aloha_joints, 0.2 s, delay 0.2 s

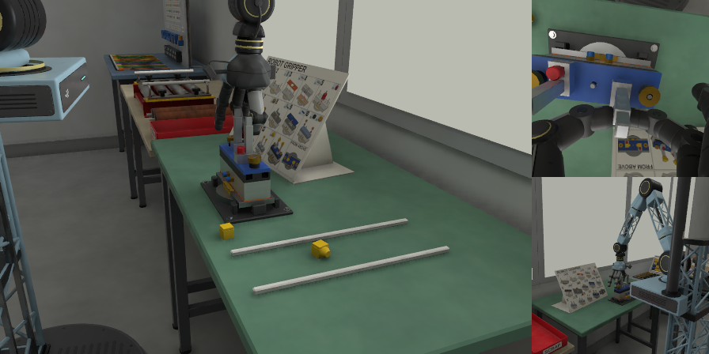R joints 13 27 11 129 -11 28 -96, 540 -33 146, -5 -1 -100, -22 98 0, 7, tips 0 -17 158, 30 95 176, 0 14 161, -30 95 176. Torso joints 604. Base. Camera 371 -1009 423, 20 91 -36, 98 -21 1
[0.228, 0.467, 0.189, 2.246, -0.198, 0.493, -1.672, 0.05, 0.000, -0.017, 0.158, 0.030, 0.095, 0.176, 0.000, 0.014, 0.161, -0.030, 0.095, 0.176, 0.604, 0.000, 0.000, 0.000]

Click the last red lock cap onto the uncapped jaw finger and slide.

[0.231, 0.475, 0.192, 2.237, -0.195, 0.506, -1.676, 0.00, 0.000, -0.006, 0.151, 0.030, 0.096, 0.176, 0.000, -0.004, 0.150, -0.030, 0.095, 0.176, 0.604, 0.000, 0.000, 0.000]
